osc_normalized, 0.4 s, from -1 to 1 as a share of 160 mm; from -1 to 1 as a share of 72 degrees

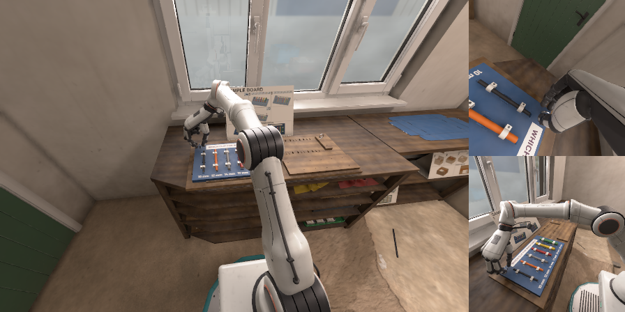R 700 251 70, 0 -1 -100, -5 100 -1, 17, tips 21 47 177, 30 84 178, 6 86 178, -14 57 94, -31 56 84. Base. Head -7 42. Camera 25 147 578, 74 -9 -67, -12 -99 0

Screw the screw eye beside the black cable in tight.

[-0.001, 0.000, -0.060, 0.000, -0.001, 0.006, 0.75, 0.000, 0.000, 0.000, 0.000, 0.000, 0.000, 0.000, 0.000, 0.000, 0.000, 0.000, 0.000, 0.000, 0.000, 0.000, 0.000, 0.000, 0.000, 0.000, 0.000]
